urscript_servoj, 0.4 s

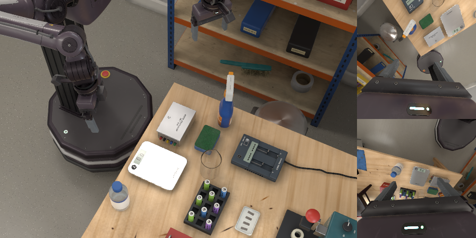R joints 24 130 -17 129 -65 30 105, 346 -410 333, 15 0 -99, -33 94 -5, 110. L joints 140 -13 -135 63 -61 68 124, 539 -39 416, 0 0 -100, -63 -78 0, 93. Torso joints 714. Camera 894 -1031 1643, -21 46 -86, 90 44 1
servoj([0.4180, 2.2694, -0.2924, 2.2540, -1.1366, 0.5275, 1.8291]) # right
rq_move(0) # right
servoj([2.4413, -0.2243, -2.3633, 1.1013, -1.0662, 1.1831, 2.1716]) # left
rq_move(39) # left
set_torso([0.714])

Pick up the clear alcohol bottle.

servoj([0.5514, 2.2606, -0.6878, 2.3270, -0.8579, 0.2320, 1.3617]) # right
servoj([2.5085, -0.2274, -2.4250, 1.2065, -0.7691, 1.2057, 1.6841]) # left
rq_move(60) # left
set_torso([0.715])
